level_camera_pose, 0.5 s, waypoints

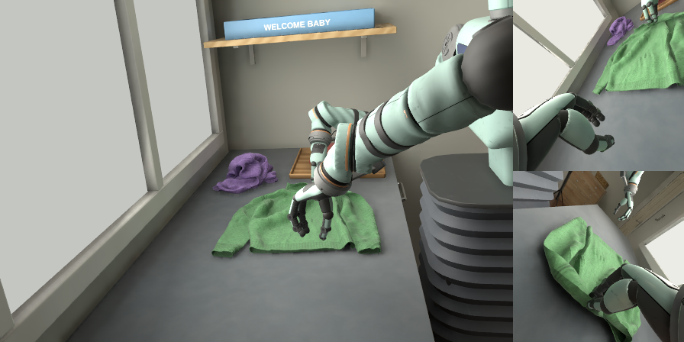R 139 468 1210, -3 100 -6, -39 -7 -92, 0, tips 12 32 105, 17 42 105, 3 40 106. L 71 388 765, 0 100 0, 76 0 -66, 26, tips 13 -20 104, 18 -58 105, 4 -58 105. Base. Camera 1290, -3 32 95, 100 9 0
R535617552497600494461493408000t500500500i500500500m500500500 L518597441500600500576500434026t500500500i500500500m500500500 B500500500

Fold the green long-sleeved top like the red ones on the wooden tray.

R535616553496599490461489409000t503525489i499484492m501491495 L518597441500600500576500435026i500501500
